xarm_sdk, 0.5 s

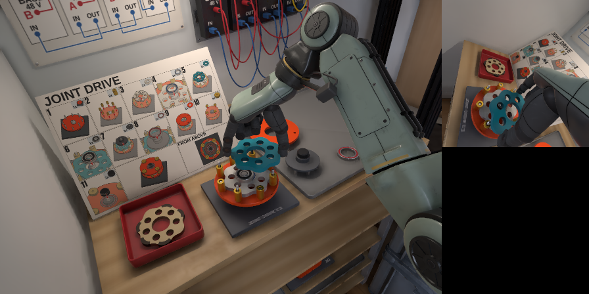R 542 20 129, 1 1 -100, 58 81 1, 67, tips 19 -2 149, 20 116 151, 8 54 76, -13 51 67. Base. Camera 155 265 504, 72 -31 -62, -48 -87 -11
arm.set_servo_cartesian([542.0, 20.5, 128.5, 179.4, 0.2, 144.2])
arm.set_gripper_position(494)
arm.move_thumb(19.4, -1.5, 148.9)
arm.move_index(19.9, 115.5, 150.6)
arm.move_middle(8.2, 53.6, 75.6)
arm.move_ring(-13.3, 51.4, 67.2)
base.move(0.0, 0.0, 0.0)

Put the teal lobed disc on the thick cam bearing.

arm.set_servo_cartesian([542.6, 56.0, 127.9, 178.8, 0.0, 152.8])
arm.set_gripper_position(383)
arm.move_thumb(19.5, 10.6, 150.0)
arm.move_index(19.5, 104.3, 152.0)
arm.move_middle(8.3, 52.8, 76.3)
arm.move_ring(-13.3, 50.6, 67.6)
base.move(0.1, 0.0, 0.0)
